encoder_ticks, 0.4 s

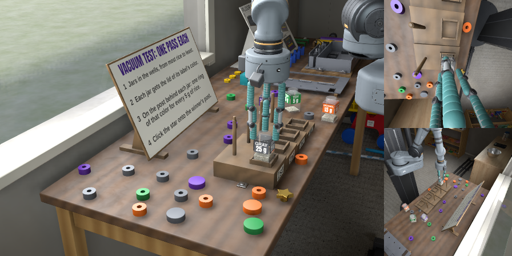R joints -54 15 22 148 -3 12 64, 320 266 128, 0 0 -100, -46 -89 -1, 45. Torso joints 775. Base. Camera -234 1090 590, 63 -65 -42, -73 -68 -4
1431,2216,2298,3728,2018,2180,2775,45,775,0,0,2048

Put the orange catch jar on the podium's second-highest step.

1321,2489,2228,3723,2000,2266,2587,45,776,0,0,2048
